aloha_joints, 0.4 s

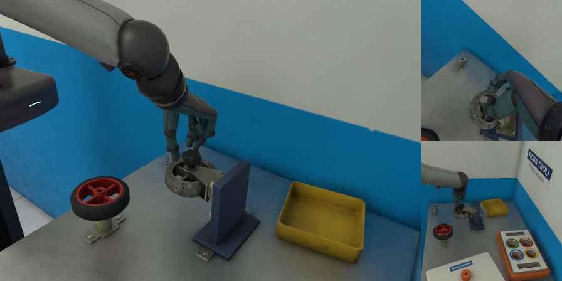R joints 40 54 60 94 -12 43 -71, 537 114 971, 0 0 -100, 15 99 0, 36, tips 15 21 124, 24 71 125, 6 72 125, -10 40 66, -21 39 60. Torso joints 715. Base. Camera 812 -351 1286, -38 79 -48, 89 45 5
[0.692, 0.945, 1.045, 1.646, -0.213, 0.750, -1.235, 0.37, 0.015, 0.021, 0.124, 0.024, 0.071, 0.125, 0.006, 0.072, 0.125, -0.010, 0.040, 0.066, -0.021, 0.039, 0.060, 0.715, 0.000, 0.000, 0.000]

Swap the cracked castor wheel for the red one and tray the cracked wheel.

[0.636, 1.033, 1.010, 1.420, -0.228, 0.887, -1.286, 0.38, 0.016, 0.021, 0.124, 0.024, 0.072, 0.125, 0.006, 0.073, 0.125, -0.010, 0.040, 0.066, -0.021, 0.039, 0.059, 0.715, 0.000, 0.000, 0.000]
